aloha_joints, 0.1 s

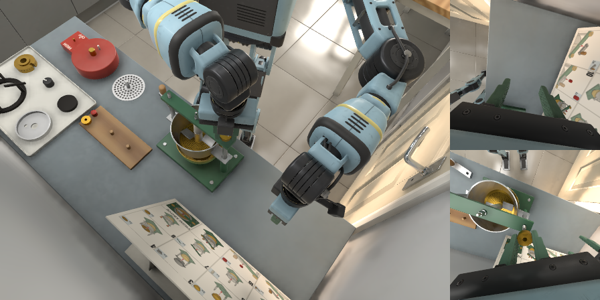R joints 106 -17 -92 45 -84 91 -131, 501 126 249, 0 0 -100, -21 98 0, 27. L joints 90 34 -81 61 80 -89 95, 593 307 153, 0 0 -100, 93 -36 0, 60. Torso joints 502. Base. Camera 832 217 884, -42 -11 -90, -32 95 3
[1.579, 0.601, -1.408, 1.070, 1.403, -1.546, 1.656, 0.54, 1.855, -0.290, -1.612, 0.779, -1.468, 1.587, -2.288, 0.25, 0.502, 0.000, 0.000, 0.000]

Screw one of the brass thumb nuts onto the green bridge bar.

[1.579, 0.601, -1.408, 1.070, 1.404, -1.546, 1.656, 0.54, 1.849, -0.275, -1.615, 0.818, -1.471, 1.580, -2.264, 0.00, 0.502, 0.000, 0.000, 0.000]
